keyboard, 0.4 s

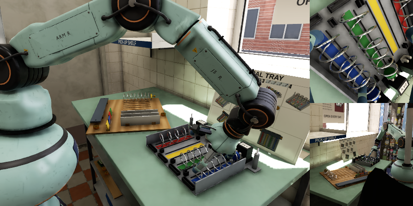R 162 374 533, -29 83 49, 56 -27 78, 137, tips 0 -70 147, 69 40 146, -68 42 147. Base. Camera 451, 0 35 94, 100 0 0

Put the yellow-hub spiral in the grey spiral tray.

> d4 r14 s9 thumb 0 -2 0
